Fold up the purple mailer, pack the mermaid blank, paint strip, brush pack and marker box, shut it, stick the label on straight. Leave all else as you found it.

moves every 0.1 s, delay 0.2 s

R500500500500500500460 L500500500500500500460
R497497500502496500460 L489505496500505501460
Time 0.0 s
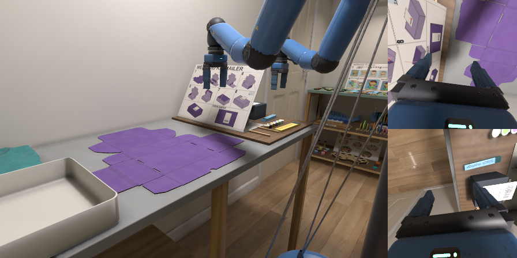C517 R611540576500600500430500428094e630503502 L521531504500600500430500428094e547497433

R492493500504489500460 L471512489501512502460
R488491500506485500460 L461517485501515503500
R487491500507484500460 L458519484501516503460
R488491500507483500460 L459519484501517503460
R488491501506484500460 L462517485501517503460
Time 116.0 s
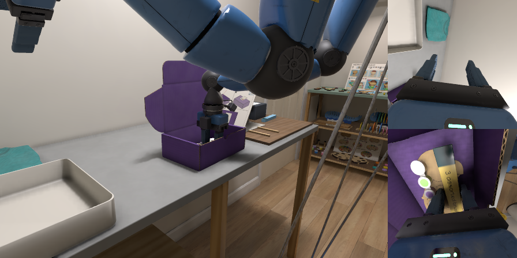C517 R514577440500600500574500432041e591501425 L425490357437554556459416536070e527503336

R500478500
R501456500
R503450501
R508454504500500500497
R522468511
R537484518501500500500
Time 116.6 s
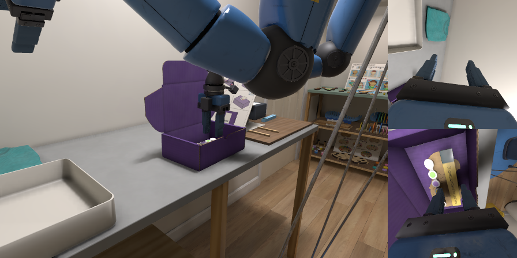C517 R515559441499600500574501432041e593501424 L425490357437554556459416536070e527503336

R544494522
R546500523501500500500
R546502522502499501500
R546502522
R544501523502500500500
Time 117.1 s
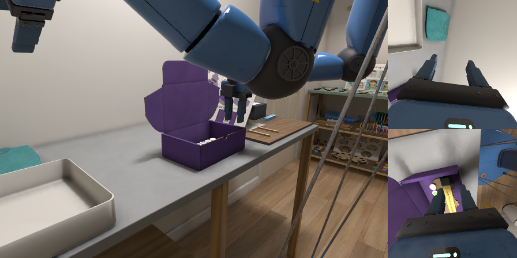C517 R538553452498600502574503433038e613505421 L425490357437554556459416536070e527503336

R544502525
R544502527501500500500
R542502528502500500500
R540502531
R538501534502500499500
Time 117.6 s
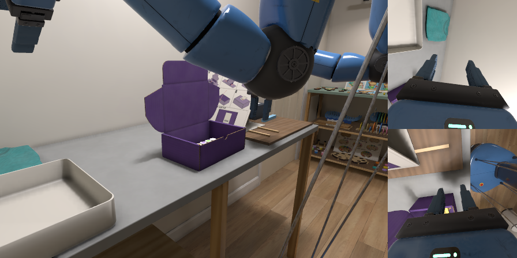C517 R560554465497600504574505433038e624504414 L425490357437554556459416536070e527503336

R534501537
R531502540502500498500
R528502543
R524501546502499498500
R520501548502499497500
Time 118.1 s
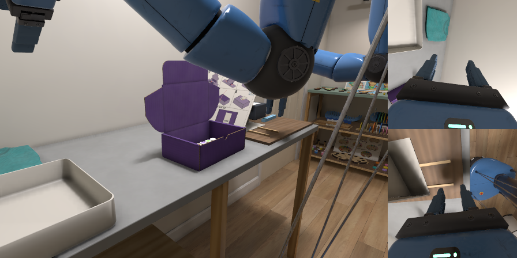C517 R581555487498600506574506433038e620504414 L425490357437554556459416536070e527503336

R517501549
R514500550501500497500
R510500550501500497500
R508500550502500497500
R507500551502500497500
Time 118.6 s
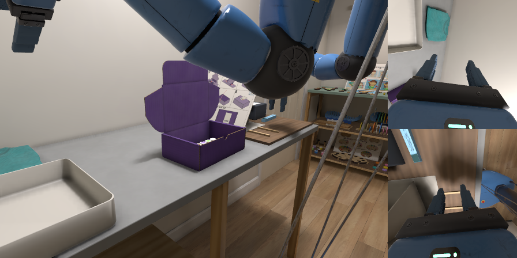C517 R590555514502600508575504434038e612503434 L425490357437554556459416536070e527503336

R507500551501499497500
R506500550501499497500
R506500550502500497500
R506501548502500497500
R504504533
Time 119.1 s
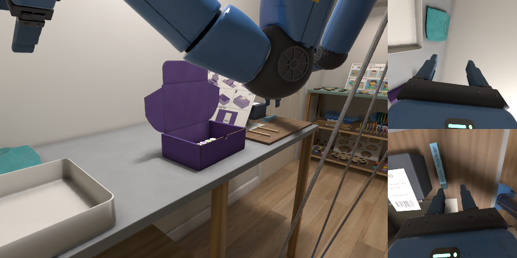C517 R593556542507599510576501435038e608495459 L425490357437554556459416536070e527503336

R502507516
R501505505
hold
hold
hold
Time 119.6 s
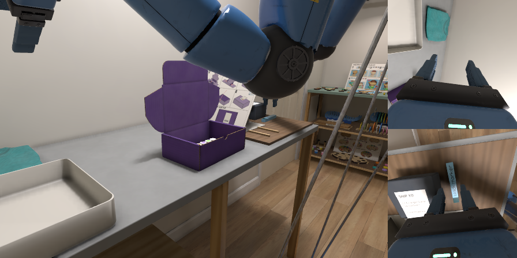C517 R595558552509599510576500435038e606490468 L425490357437554556459416536070e527503336

R499514499
R499528499500501500500
R500532499
R500529500
R500522500
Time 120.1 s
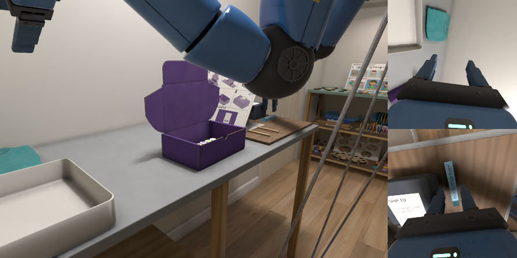C517 R594568551509599510575500434038e606489470 L425490357437554556459416536070e527503336

R500514500
R500507499
hold
R500499500
R500499500500500500462
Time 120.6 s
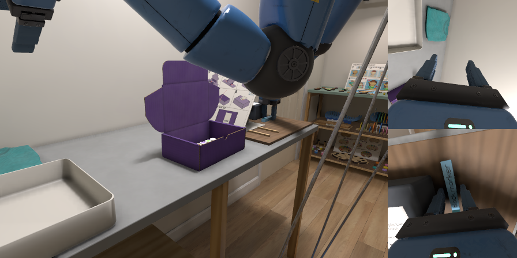C517 R594575551509599510575500434038e605486473 L425490357437554556459416536070e527503336

hold
hold
hold
hold
hold
hold
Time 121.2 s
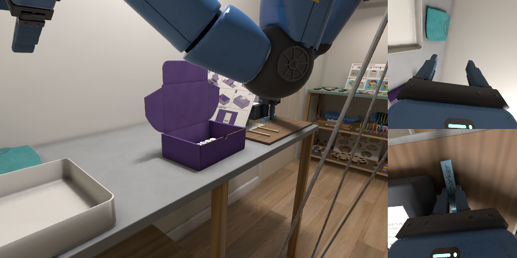C517 R594575551509599510575500434019e605486473 L425490357437554556459416536070e527503336

hold
R498485494500500501500
R496470487500500502500
R493471475501501504500
R488481461502501507500
R486489452502500509500
R485491451501500510500
